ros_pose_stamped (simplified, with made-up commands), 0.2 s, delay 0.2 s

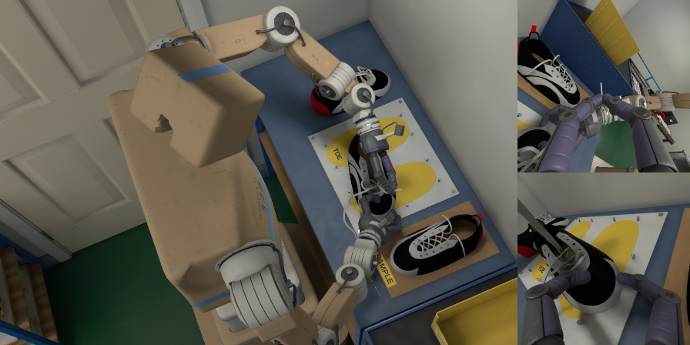R 419 -48 34, 63 61 -48, 48 -79 -39, 34, tips 0 -26 130, 0 25 130. L 408 -73 209, -7 -95 -30, -60 -20 78, 0, tips 0 4 146, 0 -6 148. Base. Camera 51 -580 1660, 5 43 -90, 92 -37 -12
right_pose: {position: {x: 0.4187, y: -0.0479, z: 0.0342}, orientation: {x: -0.849, y: -0.136, z: -0.416, w: 0.296}}
right_gripper: {position: 0.0344}
right_thumb: {thumb_x: 0.0000, thumb_y: -0.0260, thumb_z: 0.1297}
right_index: {index_x: 0.0000, index_y: 0.0250, index_z: 0.1305}
left_pose: {position: {x: 0.4082, y: -0.0732, z: 0.2089}, orientation: {x: 0.759, y: -0.275, z: 0.158, w: 0.569}}
left_gripper: {position: 0.0000}
left_thumb: {thumb_x: 0.0000, thumb_y: 0.0044, thumb_z: 0.1458}
left_index: {index_x: 0.0000, index_y: -0.0060, index_z: 0.1480}
base: {forward: 0.0000, left: 0.0000, turn_left: 0.000}

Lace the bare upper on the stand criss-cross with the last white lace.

right_pose: {position: {x: 0.4182, y: -0.0481, z: 0.0311}, orientation: {x: -0.850, y: -0.137, z: -0.415, w: 0.293}}
right_gripper: {position: 0.0335}
right_thumb: {thumb_x: 0.0000, thumb_y: -0.0253, thumb_z: 0.1302}
right_index: {index_x: 0.0000, index_y: 0.0256, index_z: 0.1306}
left_pose: {position: {x: 0.4082, y: -0.0781, z: 0.2147}, orientation: {x: 0.759, y: -0.276, z: 0.158, w: 0.569}}
left_thumb: {thumb_x: 0.0000, thumb_y: -0.0144, thumb_z: 0.1352}
left_index: {index_x: 0.0000, index_y: 0.0261, index_z: 0.1284}
base: {forward: 0.0001, left: 0.0000, turn_left: 0.000}
